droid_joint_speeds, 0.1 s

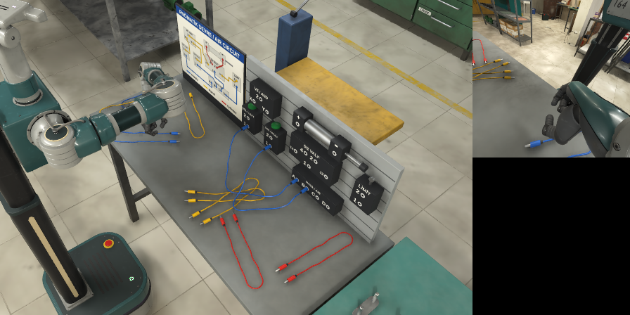R joints 90 3 -111 81 -68 108 65, 430 -2 104, 17 -39 -90, -94 -35 -3, 11, tips 17 29 106, 17 65 108, 7 44 74, -10 40 66, -22 39 60. Torso joints 675. Base. Camera -72 -1120 1277, 41 53 -74, 79 -61 0

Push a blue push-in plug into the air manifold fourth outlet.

[-0.53, -0.53, 0.14, -0.80, -1.17, 0.33, -1.24, 0.89, 0.000, 0.000, 0.000, 0.000, 0.000, 0.000, 0.000, 0.000, 0.000, 0.000, 0.000, 0.000, 0.000, 0.000, 0.000, 0.059, 0.000, 0.000, 0.00]
